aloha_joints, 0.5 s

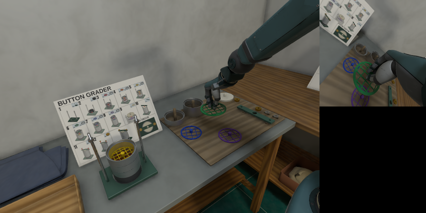R joints 26 4 128 11 -1, 481 -193 194, -1 -1 -100, 90 -44 0, 6, tips 15 35 124, 21 55 126, 4 57 125. Torso joints 592. Base. Camera 177 376 586, 63 -58 -51, -72 -68 -11
[0.461, 0.069, 2.232, 0.198, -0.013, 0.06, 0.015, 0.035, 0.124, 0.021, 0.055, 0.126, 0.004, 0.057, 0.125, 0.592, 0.000, 0.000, 0.000]

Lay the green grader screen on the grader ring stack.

[0.204, 0.030, 2.124, 0.342, -0.005, 0.00, 0.017, 0.047, 0.120, 0.020, 0.046, 0.123, 0.004, 0.052, 0.123, 0.592, 0.000, 0.000, 0.000]
